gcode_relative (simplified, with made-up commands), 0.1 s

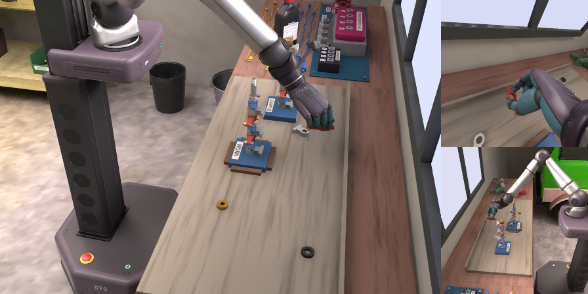R 665 -80 138, 26 27 -93, 72 -69 1, 10, tips 15 29 124, 15 63 125, 7 45 63, -10 43 56, -22 41 51. Base. Camera 663 -1207 864, -19 78 -59, 97 24 0

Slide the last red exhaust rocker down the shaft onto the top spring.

G91 G1 X-5.9 Y-0.3 Z8.2 A0.4 B0.2 C4.0 S0.0
